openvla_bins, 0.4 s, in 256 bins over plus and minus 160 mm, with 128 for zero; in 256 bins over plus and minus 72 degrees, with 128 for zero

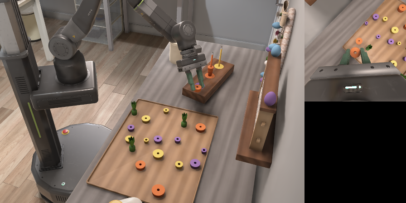R 182 -61 1264, 26 96 13, -90 28 -33, 31. Base. Camera 934, -1 -77 -64

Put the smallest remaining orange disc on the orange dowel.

155 70 169 128 115 117 0 128 128 128
